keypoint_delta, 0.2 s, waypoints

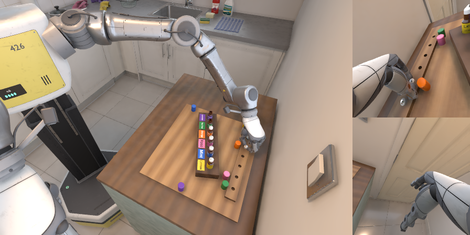R -189 373 79, 0 100 0, 64 0 -77, 104, tips 9 -10 133, 25 112 135, 7 113 135, -11 113 131. L 310 674 455, 1 100 -3, -39 3 92, 5, tips 17 -35 123, 18 -66 124, 7 -47 80, -11 -44 71. Base. Camera 699, 0 73 68, 100 0 0

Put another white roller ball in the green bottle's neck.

R501500500499500500500500500 L500503501501499496497500505t501491497i501506497m500500497r500500497 B500500500
